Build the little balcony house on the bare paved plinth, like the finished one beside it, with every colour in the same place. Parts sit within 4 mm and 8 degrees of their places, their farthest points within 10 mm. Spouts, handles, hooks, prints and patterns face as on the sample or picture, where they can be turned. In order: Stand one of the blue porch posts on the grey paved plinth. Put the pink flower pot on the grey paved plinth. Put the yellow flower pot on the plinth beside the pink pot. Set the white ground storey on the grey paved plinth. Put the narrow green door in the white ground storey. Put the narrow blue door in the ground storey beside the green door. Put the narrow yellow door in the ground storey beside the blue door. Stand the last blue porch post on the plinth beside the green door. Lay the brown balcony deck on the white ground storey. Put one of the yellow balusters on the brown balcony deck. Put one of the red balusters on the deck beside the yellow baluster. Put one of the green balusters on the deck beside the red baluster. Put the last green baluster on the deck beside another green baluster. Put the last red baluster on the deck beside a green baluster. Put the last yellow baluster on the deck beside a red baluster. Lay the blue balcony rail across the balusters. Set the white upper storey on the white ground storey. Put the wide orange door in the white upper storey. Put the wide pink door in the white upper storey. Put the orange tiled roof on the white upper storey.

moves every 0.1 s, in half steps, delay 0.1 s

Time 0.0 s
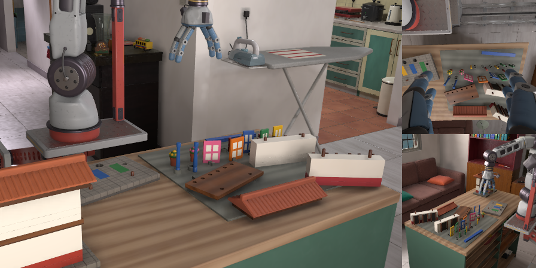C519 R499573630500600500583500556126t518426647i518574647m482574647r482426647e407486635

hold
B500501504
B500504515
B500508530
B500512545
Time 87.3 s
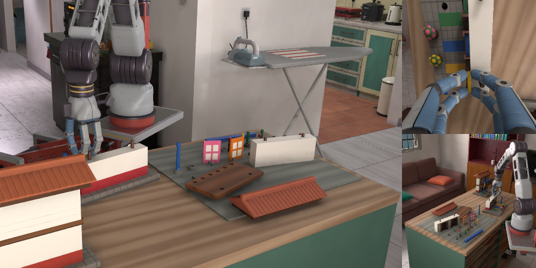C519 R429623549501600500569500427004t518490647i518511647m482511647r482490647e437500623

R500498500t500499500r500499500
R500490500t500497500i500503500m500503500r500497500
R500478500t500492500i500507500m500507500r500493500
R504472504498500500500t500490500i500509500m500510500r500490500
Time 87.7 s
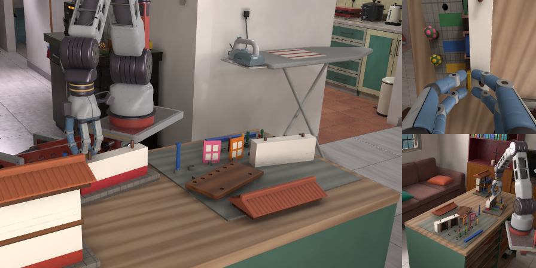C519 R429621549501600500569500427011t518486647i518514647m482514647r482487647e437499624

R513472507498502500500
R533470520498508504500m500504500
R554470532496514506500
R578472547493520509500
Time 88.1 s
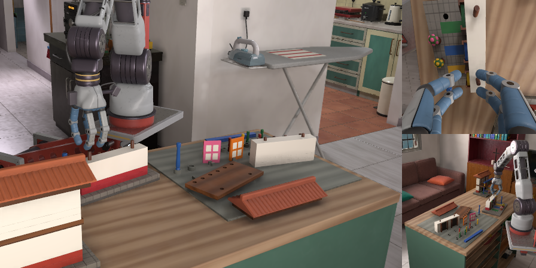C519 R435615553498600498565500424025t518479647i518521647m482521647r482479647e441496631

R590480556493524509500
R599486561493526511500
R601490561495526510500
R603494561495526512500
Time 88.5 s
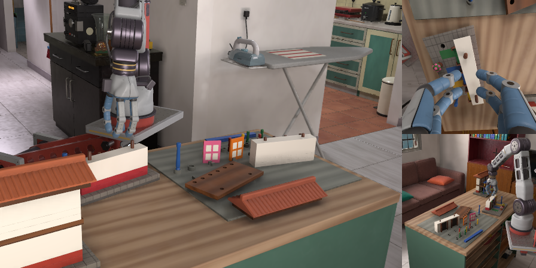C519 R455611565490599494550500414026t518479647i518521647m482521647r482479647e449491644

R600498559495526512500
R598504559495528510500
R596512557497526510500
R584524548497522510500
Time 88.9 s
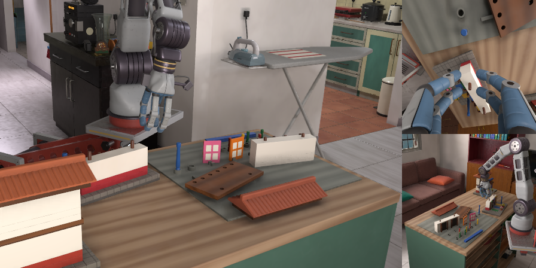C519 R475612577479598493533500406026t518479647i518521647m482521647r482479647e456490649

R565534537499518508500
R540536523500512504500
R521532511500506500500
R506520504
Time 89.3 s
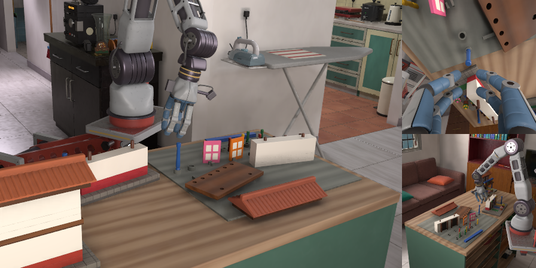C519 R484619583475596494525500403026t518479647i518521647m482521647r482479647e463492645

hold
hold
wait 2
R500506498
R502512498
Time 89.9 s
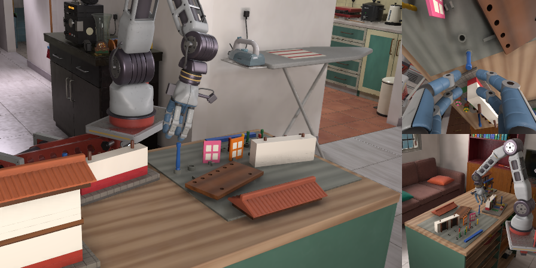C519 R485620583475597494525500403026t518479647i518521647m482521647r482479647e463493644

R502520500
R500524502
R500526500
R500524500
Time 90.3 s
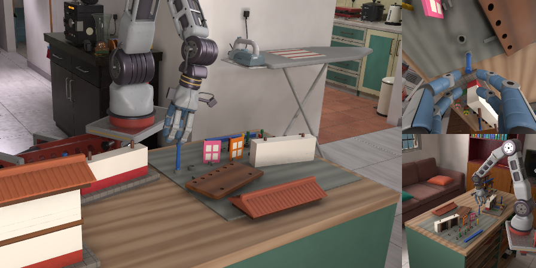C519 R485624583475597494525500403026t518479647i518521647m482521647r482479647e465494641

R500516500
R500506500
hold
hold
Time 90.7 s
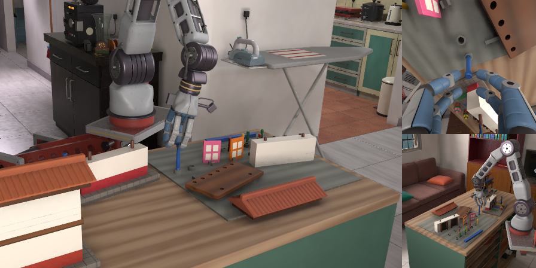C519 R485627583475597494525500403026t518479647i518521647m482521647r482479647e466495640

Rt500504500i500495500m500496500r500504500
Rt500506500i500494500m500495500r500505500
Ri500494500m500495500r500505500
Rt500506500i500494500m500495500r500506500
Rt500505500m500495500r500505500
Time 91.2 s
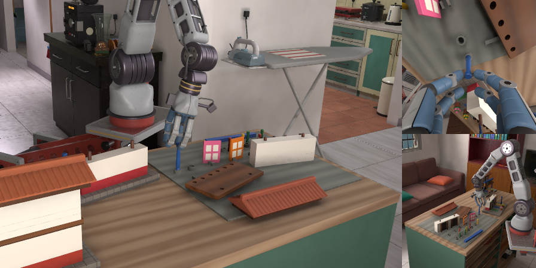C519 R485627583475597494525500403014t518485647i518515647m482517647r482484647e466495640

Rt500502499i500497499m500498499r500502499
Rt500504498i500492497m500494498r500506498
Rt500507496i500487494m500490495r500510495
Rt500509497i500487494m500490496r500511496
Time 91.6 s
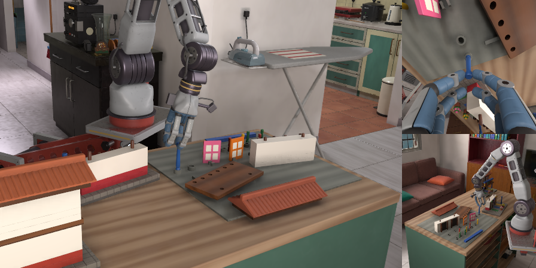C519 R485627583475597494525500403009t518487646i518512647m482511645r482489646e466495640

Rt500509497i500487495m500493497
Ri500487495m500494498r500506498
Rt500509496
Rm500495499r500504498
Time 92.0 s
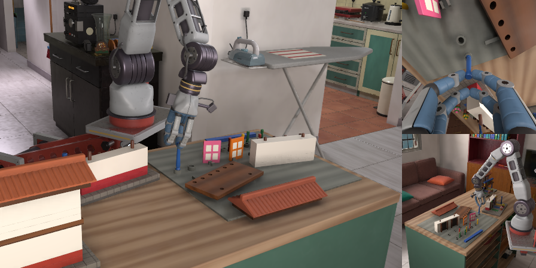C519 R485627583475597494525500403008t518488646i518512647m482507644r482494644e466495640

R498494500t500507497i500488496m500496499
R496482500i500489496m500497499r500503499
R488468501
R476460504m500498499r500502499
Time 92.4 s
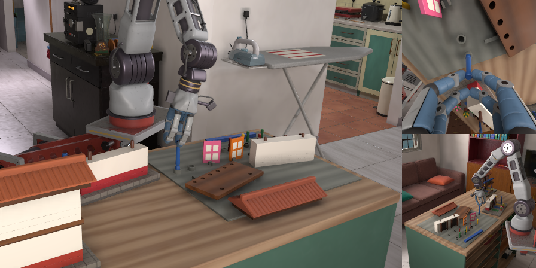C519 R484623583475597494525500403008t518488646i518512647m482507644r482494644e464493643

R454458505t500506498i500490496
R428464507502500502500
R410476508m500498499r500502499
R400488509i500491496m500499499
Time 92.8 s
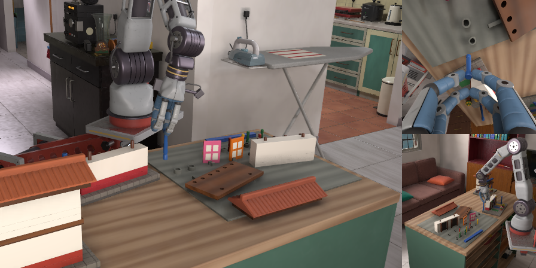C519 R471616584475597494525501403009t518487647i518512647m482507644r482494644e456490650

R400498509r500501499
R404506509t500506498i500492497
R418514508t500506497
R438518506t500507497i500490496m500497499r500503499
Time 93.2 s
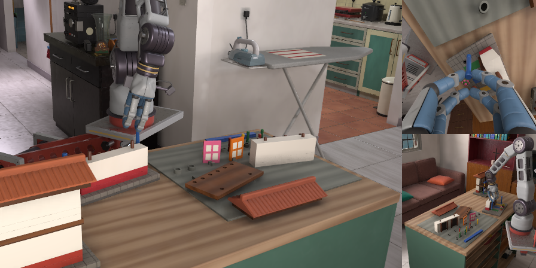C519 R451617586475597495525501403009t518487647i518512647m482507644r482493644e449488654

R460522503
R478522502t500508496i500488495m500496498r500505498
R492516501t500508497m500496498
R498508500500500500500
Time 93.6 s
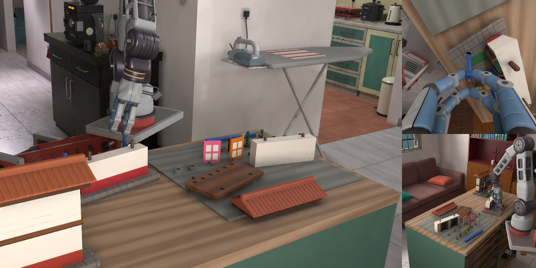C519 R445621587475597495525501403008t518488646i518512647m482507644r482494644e448489652

Rt500509497i500487495m500495498r500505498
hold
hold
R502504500t500508497i500488495m500496499r500504498
R504508498t500507497i500489495m500497499r500503499
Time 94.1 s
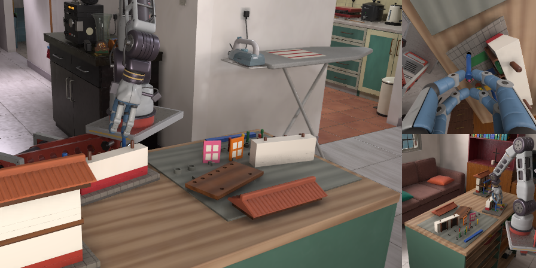C519 R445621587475597495525501403008t518488647i518512647m482507643r482494644e448489651

R502512498i500489496m500498499r500502499
R500512498t500506497i500490496m500498499
R500514500r500502499
R500514500
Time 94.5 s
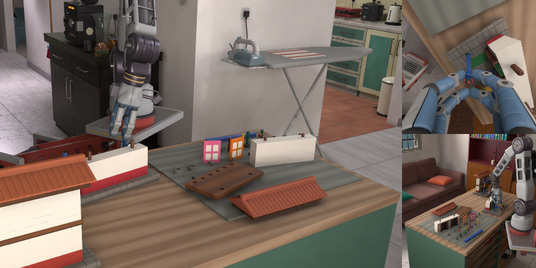C519 R446624586475597495525501403008t518487646i518512647m482507644r482494644e449490649

R500514500t500508497i500489496m500497499r500503499
R500514500t500509497i500488495m500495498r500505498
R500510500i500487495m500494498r500506498
Rm500495498
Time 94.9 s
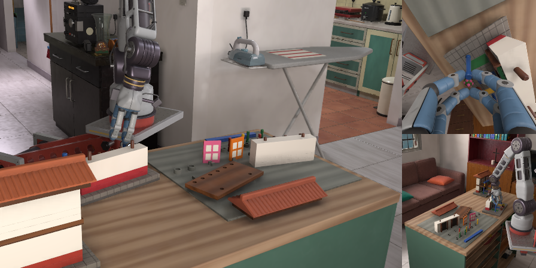C519 R446626586475597495525501403008t518488646i518512647m482507644r482494644e449490647

Rr500505498
Rt500508497i500489495m500496498r500504498
Rt500505498i500492497m500498499r500502499
R500500500t500502499i500497499m500499499r500501499
Rt500499500i500500501m500501500r500499500
Ri500501500
R500500500t500499500m500501500r500499500
Rt500499500i500501499m500501500r500499500
R500496500t500497500i500503500m500503500r500497500
R500488500t500494500i500507500m500508501r500491501
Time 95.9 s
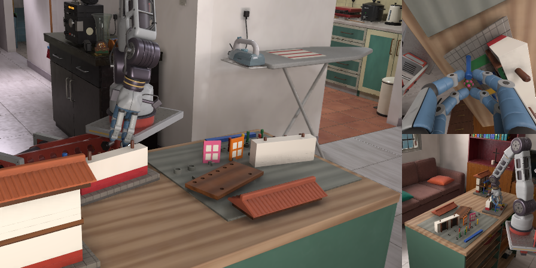C519 R446626587475597495525501403013t518485647i518514647m482508644r482492644e449490647

R500478500t500491500i500510500m500513502r500486502
R502474500t500489500i500511500m500515502r500484502
R504474500t500489500i500511500m500515502r500485502
R510476497500498500500t500489500i500511500m500514501r500486501
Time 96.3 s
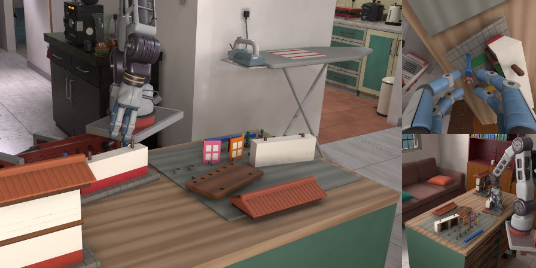C519 R446622586475597495525501403034t518474647i518525647m482522646r482478646e449489651

R514476497502496498500t500489500i500512500m500513500r500487500
R520474495502496498500t500489500i500512500m500513500r500487500
R526474494502494498500t500489500i500512500m500513500r500488500
R541482491502490496500t500489500i500512500m500512500r500488500
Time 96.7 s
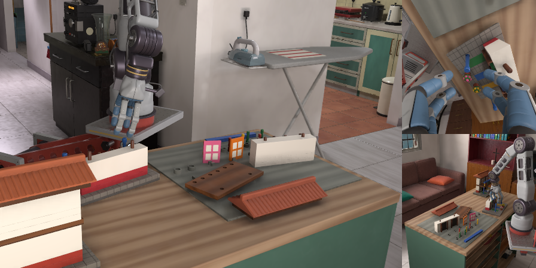C519 R449617586476597495527501404062t518460647i518538647m482538647r482462647e449488655

R557490486502486494500t500489500i500512500m500512500r500488500
R567498485502484494500t500489500i500512500m500512500r500488500
R569502485502484494500t500489500i500512500m500512500r500488500
R569508485501484492500t500488500i500511500m500511500r500488500
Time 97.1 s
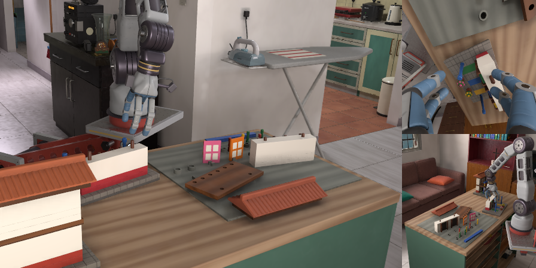C519 R461615583480598494537501407090t518446647i518553647m482553647r482447647e452489653

R569512483503484492500t500489500i500511500m500511500r500489500
R567516483504482494500t500491500i500511500m500511500r500489500
R567520483502482494500t500492499i500510499m500510499r500490499
R567520485502484494500t500495500m500506500
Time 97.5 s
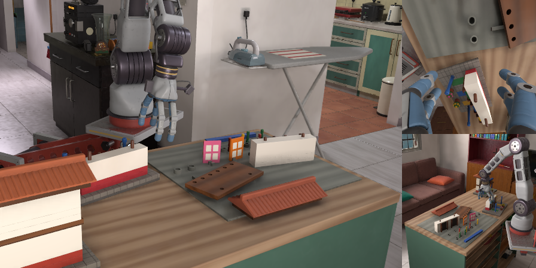C519 R475618580485599494548502412118t518433647i518567647m482567647r482433647e457491646

R569520483504484494500t500497500m500503500
R569520483503484492500i500501500r500499500
R567522483503484492500
R567522485504484494500
